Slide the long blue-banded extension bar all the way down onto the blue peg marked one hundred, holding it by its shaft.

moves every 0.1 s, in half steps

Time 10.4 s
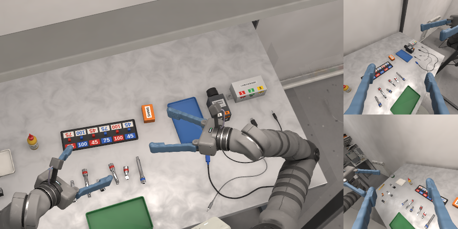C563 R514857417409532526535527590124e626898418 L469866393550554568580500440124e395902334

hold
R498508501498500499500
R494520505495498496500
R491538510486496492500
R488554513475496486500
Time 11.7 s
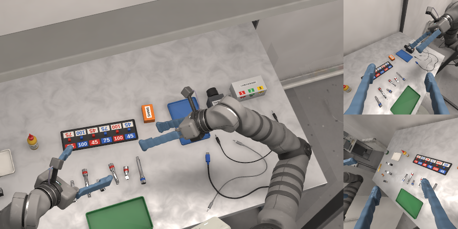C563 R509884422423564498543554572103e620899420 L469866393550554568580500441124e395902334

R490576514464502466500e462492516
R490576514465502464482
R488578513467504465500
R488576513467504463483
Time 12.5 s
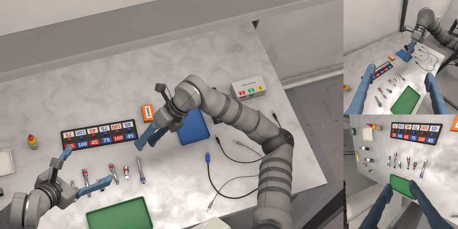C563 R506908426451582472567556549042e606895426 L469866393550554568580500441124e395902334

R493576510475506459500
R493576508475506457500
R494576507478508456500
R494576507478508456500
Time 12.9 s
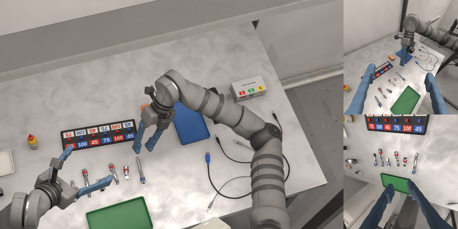C563 R504922428473587458582544537034e596892428 L469866393550554568580500441124e395902334

R494576505480508454500
R497576503482506455500
R498576501485506454500
R499576498485506454500
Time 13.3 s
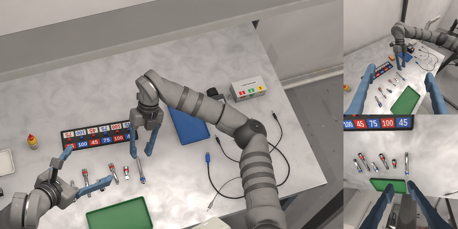C563 R503934429494585448592525530034e583889429 L469866393550554568580500441124e395902334

R499572496488506455500
R502568492489504459500
R502558492493502469500e437510487
R502546492496502480500
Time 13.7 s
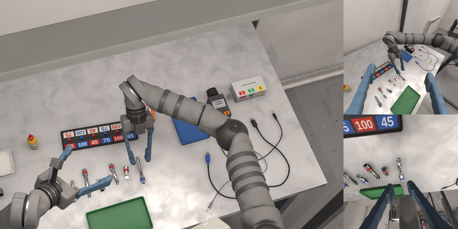C563 R503946428512580442597504526034e570888428 L469866393550554568580500441124e395902334

R502532492
hold
R501508498
hold
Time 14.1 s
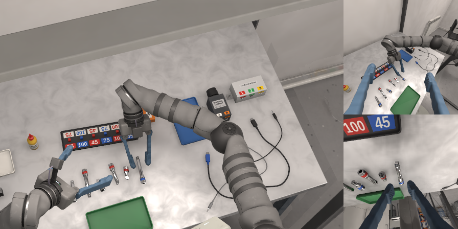C563 R504950427515579441597500525034e568890427 L469866393550554568580500440124e395902334

hold
hold
R501510496
R504522493500500500488
R506538487
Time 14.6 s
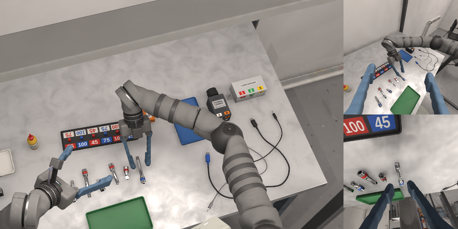C563 R504951426515580441597500525034e568891427 L469866393550554568580500440124e395902334

R507548485
R505548483
R504540487
R501528490
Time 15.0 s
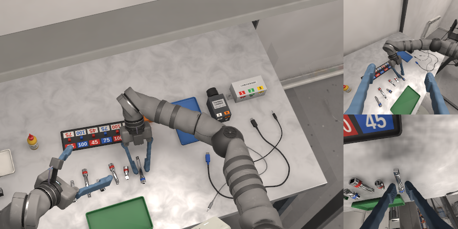C563 R505959424515579441597500525022e569896426 L469866393550554568580500440124e395902334

R502518494
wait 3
R501504498500500500490
R501504498500500500490
R501504498500500500490
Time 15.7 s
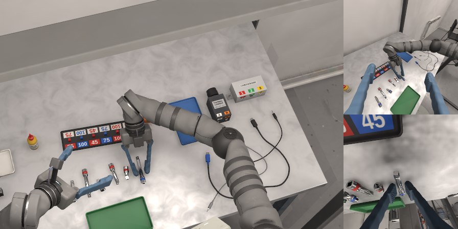C563 R505961423515580442597500525022e569897425 L469866393550554568580500440124e395902334

hold
hold
R499504498500500500488
hold
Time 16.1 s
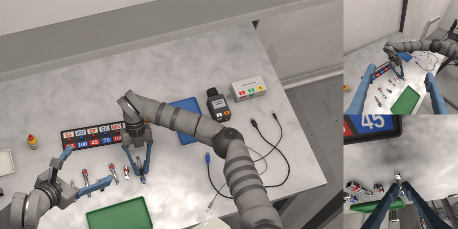C563 R505961423515580442597500525012e570898425 L469866393550554568580500440124e395902334

hold
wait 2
R500496500
R498484499499500502500
R496466501505492510500
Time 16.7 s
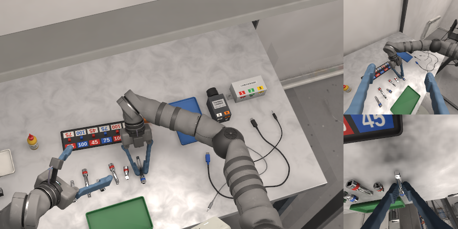C563 R505960423515580442597500526011e570897425 L469866393550554568580500440124e395902334

R493450504511486520500
R487444509517478528500
R483446514517474532500
R476448516519472535500
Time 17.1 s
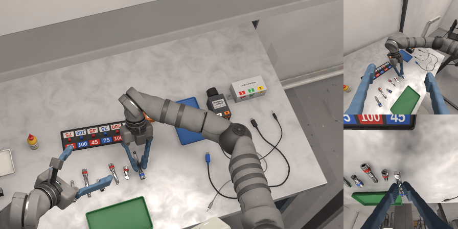C563 R503951425509587451592512538011e575894427 L469866393550554568580500440124e395902334

R473452519521472535500
R466456521520472537500e522494504
R464462523520472537500
R457468525520470537500
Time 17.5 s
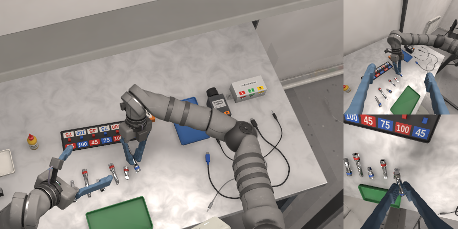C563 R497944428497593462580525554011e578892428 L469866393550554568580500440124e395902334

R457472527520470537500
R452476527522470538500
R452482529522472538500
R450486529522472538500
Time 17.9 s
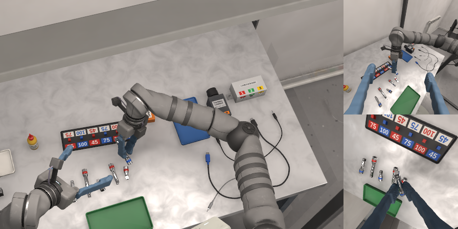C563 R489940433483595472563532571011e580892428 L469866393550554568580500440124e395902334

R449488531520472537500
R449490531520472537500
R449494531522472538500
R447496530522472538500
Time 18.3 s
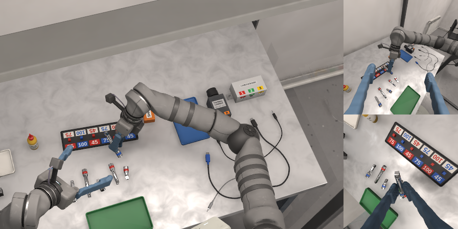C563 R481939438467592479543534583011e581895428 L469866393550554568580500440124e395902334

R448496528522472538500
R448498528522472538500
R450500529522472538500
R449500531522472538500
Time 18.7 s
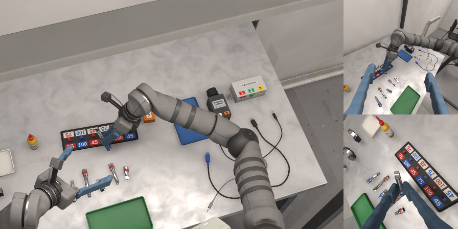C563 R472939443451586484521530593011e581900426 L469866393550554568580500440124e395902334

R448500528522472538500
R448502528522472538500
R450504529522472538500
R450506529522472538500
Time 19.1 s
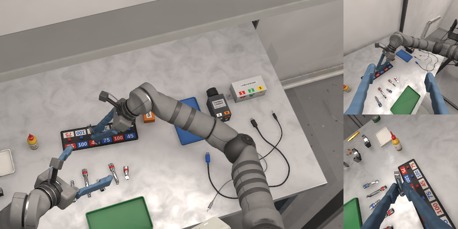C563 R464939447437576484500520598011e580905424 L469866393550554568580500440124e395902334

R450508527520472537500
R450512527522472538500
R455518526521474535500
R460526521519478533500
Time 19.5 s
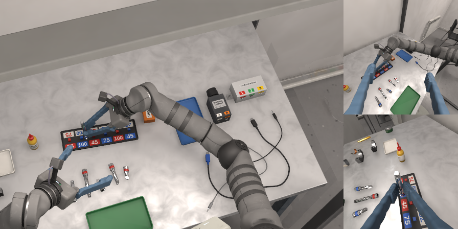C563 R456941452425563481481507598011e576911421 L469866393550554568580500441124e395902334

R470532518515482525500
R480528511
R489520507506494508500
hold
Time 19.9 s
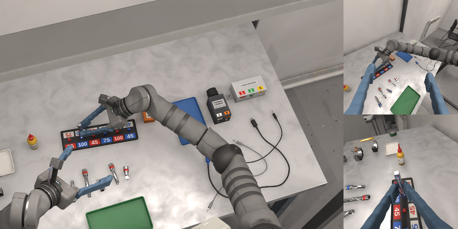C563 R452946454421557479474499597011e572914419 L469866393550554568580500440124e395902334

hold
R502502501
hold
hold
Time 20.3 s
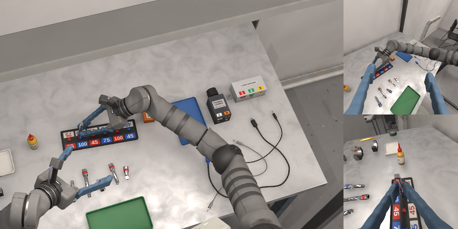C563 R452946454421557479474499596010e572915419 L469866393550554568580500440124e395902334

R500500500
R500500500501500498500
R499502502502500494500
R499504502504502487500
R500508500506502481500e483478507
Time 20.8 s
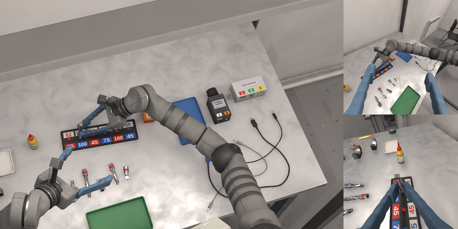C563 R452947454423561480474499597010e571913419 L469866393550554568580500440124e395902334

R502510501504502478500
R502508501505500485500
R500504500503500490500
hold
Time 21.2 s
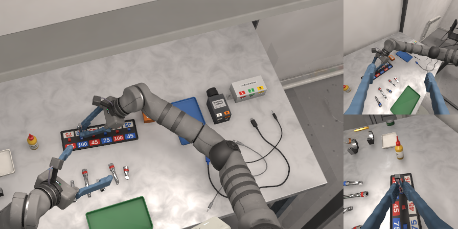C563 R453948454428567482474499597010e569910420 L469866393550554568580500440124e395902334

R500500500
hold
hold
R500502500
R500504500500498500500
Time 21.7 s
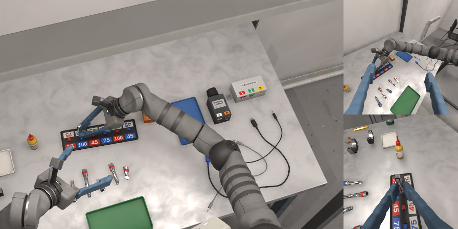C563 R453948454429568482474499597010e569910420 L469866393550554568580500440124e395902334

R500508500
R500510500
R500512500
R500516500
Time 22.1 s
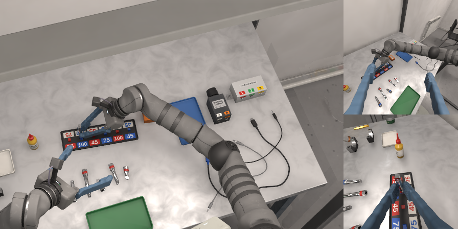C563 R453950454429568481473499596010e568910420 L469866393550554568580500440124e395902334

R500516500
R500514500
hold
hold
R500504500500500500534
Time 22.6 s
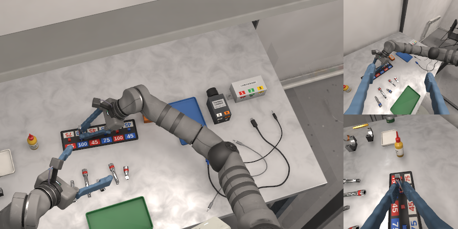C563 R452952454429568481473499596010e568911420 L469866393550554568580500440124e395902334

hold
hold
hold
hold
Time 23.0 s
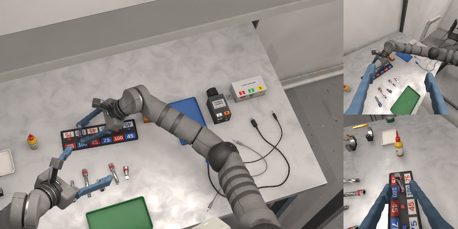C563 R452952454429568481473499596045e568911419 L469866393550554568580500440124e395902334

hold
R502500501500500500530
R510496503
R519490506
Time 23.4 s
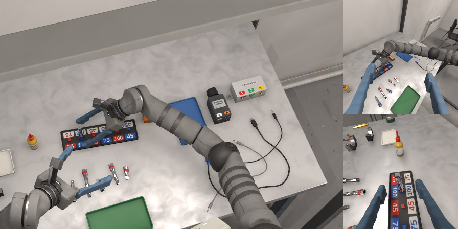C563 R453952454429568481473499596075e568911420 L469866393550554568580500440124e395902334

R538474511
R556458515
R570440519
R573428520
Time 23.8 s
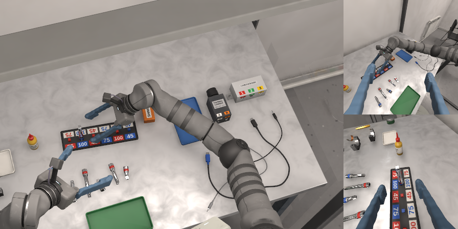C563 R462945456429568482474499597075e576910422 L469866393550554568580500440124e395902334

R570418519
R564418517
R548432512
R533450508
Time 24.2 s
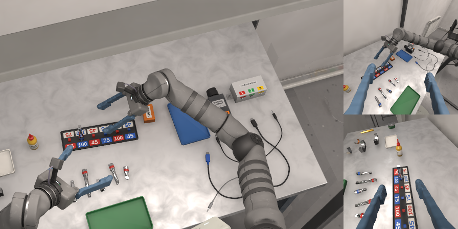C563 R472932459429568482474498597075e586904425 L469866393550554568580500440124e395902334

R518472503
hold
hold
hold
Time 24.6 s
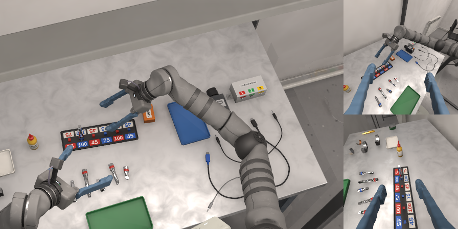C563 R474930460429568481474499596075e588902426 L469866393550554568580500440124e395902334

hold
hold
hold
hold
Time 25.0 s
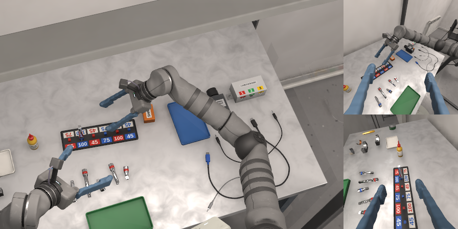C563 R474930460429568481473499596075e588902426 L469866393550554568580500440124e395902334

hold
hold
hold
hold
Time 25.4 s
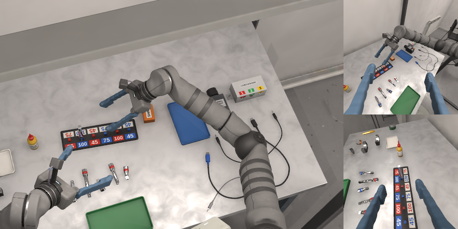C563 R474930460429568481473499596075e588902426 L469866393550554568580500440124e395902334

done
